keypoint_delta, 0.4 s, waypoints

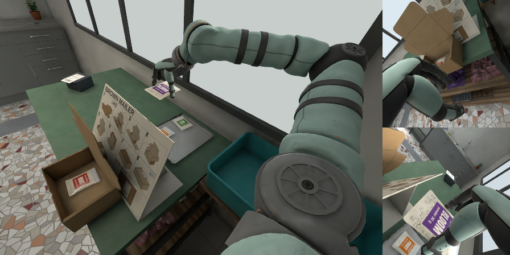R -78 258 476, -14 99 10, -80 -17 57, 48, tips 13 -3 105, 13 76 107, 5 38 53. L -384 407 -40, 3 100 9, -27 9 -96, 40, tips 13 -13 104, 18 -65 105, 3 -66 105. Base. Head -45 38. Camera 1421, 4 66 75, 100 -6 0

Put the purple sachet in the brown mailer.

R502501502487497507511502490t500505501i500500500m500500500 L501500502499500494502499503t500500500i500500500m500500500 B497533483 E501500
